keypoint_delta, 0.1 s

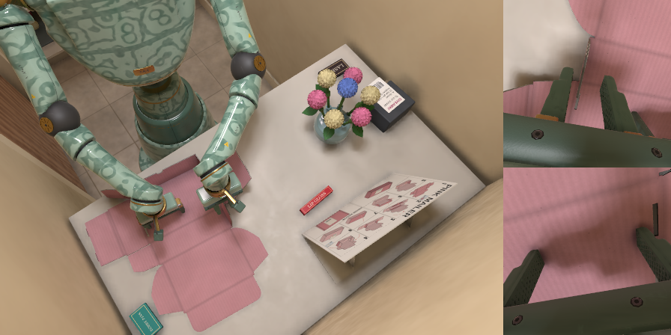R -276 1133 267, 0 100 0, -90 0 -45, 100. L -89 1046 276, 6 98 -18, -88 -3 -48, 31. Base. Camera 1148, -1 94 35, 100 1 0

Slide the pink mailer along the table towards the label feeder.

R497509500504500503495500500 L497534491512499490513496490 B500500500
